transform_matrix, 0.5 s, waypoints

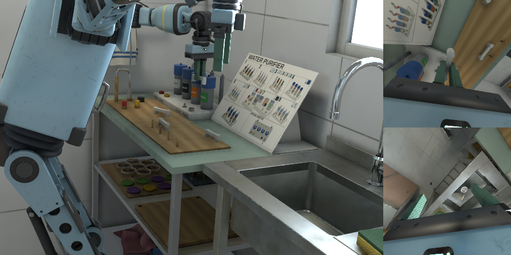R 334 -371 353, -1 0 -100, 42 91 0, 110. L 477 325 178, 1 0 -100, -93 -38 -1, 11. Base. Camera -36 -1508 543, 25 93 -28, 97 -24 6
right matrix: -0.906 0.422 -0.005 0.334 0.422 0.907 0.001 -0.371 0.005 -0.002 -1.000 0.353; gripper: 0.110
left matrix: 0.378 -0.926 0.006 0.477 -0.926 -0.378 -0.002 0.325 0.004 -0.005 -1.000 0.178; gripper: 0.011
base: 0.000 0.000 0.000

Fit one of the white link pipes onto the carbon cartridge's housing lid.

right matrix: -0.906 0.422 -0.005 0.334 0.422 0.906 0.000 -0.371 0.005 -0.002 -1.000 0.353
left matrix: 0.942 -0.337 0.007 0.507 -0.337 -0.942 -0.004 0.468 0.008 0.001 -1.000 0.230; gripper: 0.000
